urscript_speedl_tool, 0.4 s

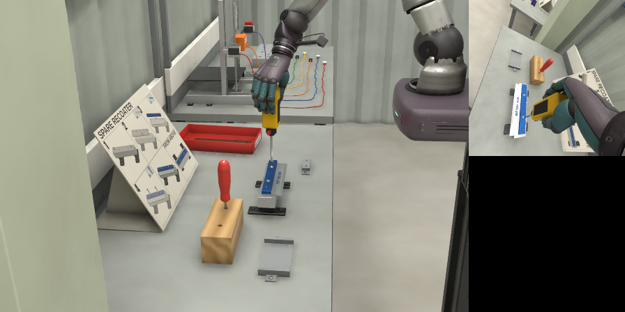R 93 497 1497, -1 100 0, -59 -1 -81, 36, tips 4 21 123, 21 69 125, 5 74 126, -13 77 122, -27 68 110. Base. Camera 752, -1 39 92, 100 3 0

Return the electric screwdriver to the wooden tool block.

speedl(in_tool([0.032, 0.092, -0.056, 0.01, 0.00, 0.46]), a=5)
rq_move(201)
set_thumb([-0.002, 0.000, -0.001])
set_index([0.002, 0.003, 0.002])
set_middle([0.000, 0.000, 0.000])
set_ring([0.000, 0.000, 0.000])
set_little([0.000, 0.000, 0.000])
set_base([0.000, 0.000, 0.000])
